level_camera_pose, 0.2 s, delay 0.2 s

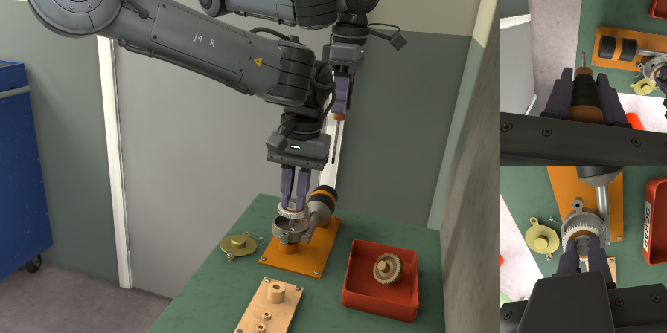R 93 351 677, -1 100 0, 94 1 -35, 15. L 191 221 842, 0 100 1, -40 1 -92, 28. Base. Camera 461, 2 40 92, 100 -5 0
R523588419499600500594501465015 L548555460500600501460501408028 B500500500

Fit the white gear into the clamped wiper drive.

R523589419500600500594500465000 L548555460500600501460501408000
